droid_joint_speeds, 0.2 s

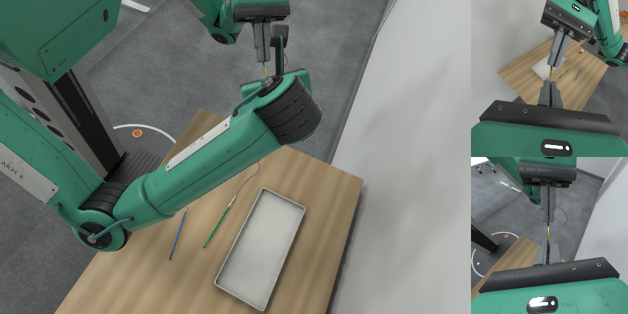R joints 55 9 -33 90 -87 99 -66, 559 53 325, -33 74 -59, 79 56 26, 4. L joints 35 21 -13 132 -121 98 0, 523 111 328, 46 -64 -61, -82 -58 0, 3. Torso joints 677. Camera 655 -363 754, -16 47 -87, 90 44 7

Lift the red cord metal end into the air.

[-0.01, -0.01, 0.01, -0.01, 0.01, 0.00, 0.00, 0.79, 0.00, 0.00, 0.00, 0.00, 0.00, 0.00, 0.00, 1.00, 0.000]
